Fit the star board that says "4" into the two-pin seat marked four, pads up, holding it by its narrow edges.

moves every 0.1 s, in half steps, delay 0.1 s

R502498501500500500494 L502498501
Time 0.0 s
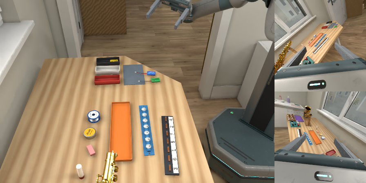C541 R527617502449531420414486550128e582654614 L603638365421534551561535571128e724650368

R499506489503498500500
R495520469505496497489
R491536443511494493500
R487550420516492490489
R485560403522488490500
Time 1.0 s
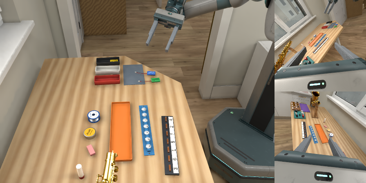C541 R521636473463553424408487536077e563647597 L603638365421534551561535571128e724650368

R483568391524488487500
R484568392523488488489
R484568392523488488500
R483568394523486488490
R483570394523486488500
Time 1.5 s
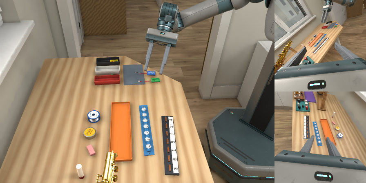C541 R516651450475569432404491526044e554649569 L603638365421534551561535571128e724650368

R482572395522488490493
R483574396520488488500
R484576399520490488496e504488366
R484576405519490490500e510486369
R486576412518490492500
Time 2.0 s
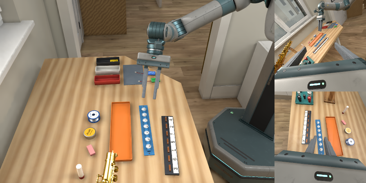C541 R512667428488581442401497516033e551646542 L603638365421534551561535571128e724650368

R489568427514492493500
R493556444510496495500
R496542465506498500500
R499526483
R498518496
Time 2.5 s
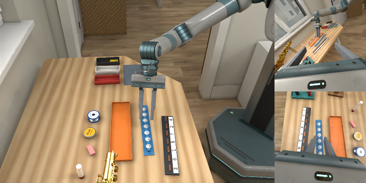C541 R509680414495586449401500511033e554643522 L603638365421534551561535571128e724650368

R502510501500500500500
R502506501
R502502501
hold
hold
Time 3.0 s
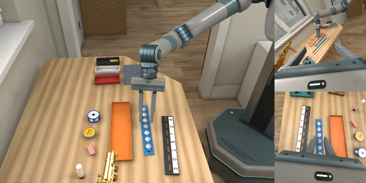C541 R509683414494586449401500511033e554644521 L603638365421534551561535571128e724650368

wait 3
R502496504
hold
hold
R502498504
hold
hold
R502520501
R502542501500498500500
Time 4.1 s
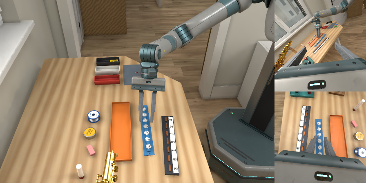C541 R509682414494586449401500511033e554644521 L603638365421534551561535571128e724650368

R503554500
R502544501
R502524501
R500510503
hold
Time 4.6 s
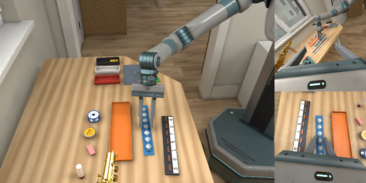C541 R509691414495586449400500510033e556647521 L603638365421534551561535571128e724650368

R502498501500498500483
R502498501
hold
hold
R500498503497502500496
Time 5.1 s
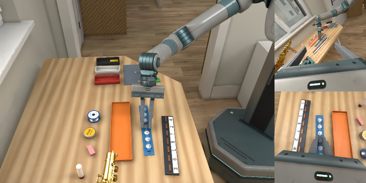C541 R509692414495586449400500509019e556647521 L603638365421534551561535571128e724650368

hold
hold
R502498501500500500500
R502498501
hold
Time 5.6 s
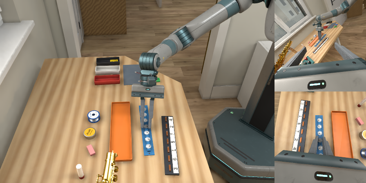C541 R509692414495586448400500510019e556647521 L603638365421534551561535571128e724650368

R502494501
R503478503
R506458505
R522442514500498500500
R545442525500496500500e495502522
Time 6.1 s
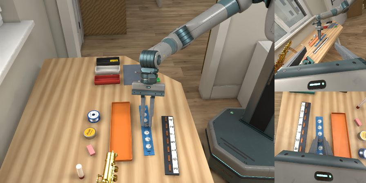C541 R510688414495586448400500510019e556646522 L603638365421534551561535571128e724650368

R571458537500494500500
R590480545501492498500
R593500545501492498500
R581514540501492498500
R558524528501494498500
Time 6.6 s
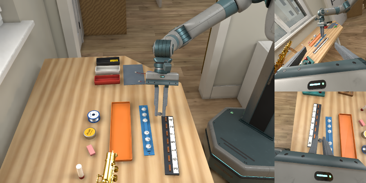C541 R525682422496586449400499506019e555650531 L604638365421534551561535571128e724650368

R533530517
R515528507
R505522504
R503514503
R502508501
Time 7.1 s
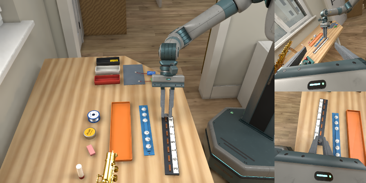C541 R531687424498586449400500504019e557655536 L603638365421534551561535571128e724650368

R502504501
hold
hold
hold
R502502501
R500504500
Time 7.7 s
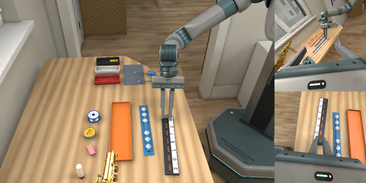C541 R531688424498586449400500504019e558655536 L603638365421534551561535571128e724650368

hold
hold
hold
R502500501498500499500
hold
R500504500
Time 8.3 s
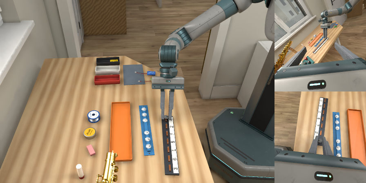C541 R531689424498586449400500504019e558656536 L603638365421534551561535571128e724650368

R500504500
R502508501
R502508501
R502508501
R502508501
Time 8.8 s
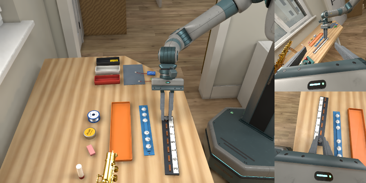C541 R531691424499586449400500504019e558656536 L603638365421534551561535571128e724650368

hold
hold
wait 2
R502500501500500500511
hold
hold
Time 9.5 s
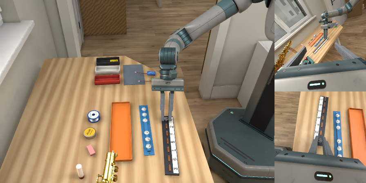C541 R531692424498586448400500504030e558657536 L603638365421534551561535571128e724650368

hold
R500496503500500500503
R502478504
R502456507500500500511
R503430518e486480501
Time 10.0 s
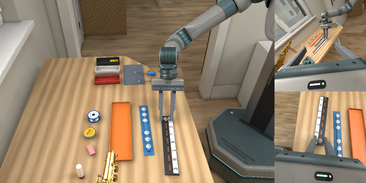C541 R531690424498586449400500504044e558656536 L603638365421534551561535571128e724650368

R501416533500500500511
R501414543
R499420547500500500505
R502436541
R501454533
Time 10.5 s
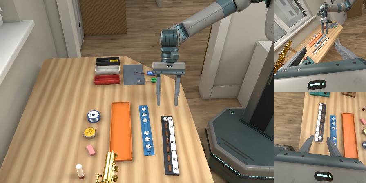C541 R531674431498586448400500504060e554651540 L603638365421534551561535571128e724650368

R503474518
hold
hold
hold
hold
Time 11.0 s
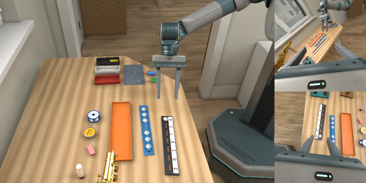C541 R531669434498586449400500504060e553649543 L603638365421534551561535571128e724650368

hold
hold
hold
hold
hold
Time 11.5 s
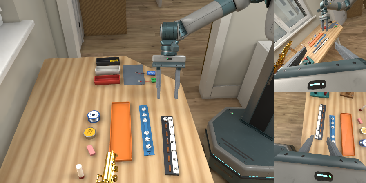C541 R531669434498586449400500504060e553649543 L603638365421534551561535571128e724650368

done
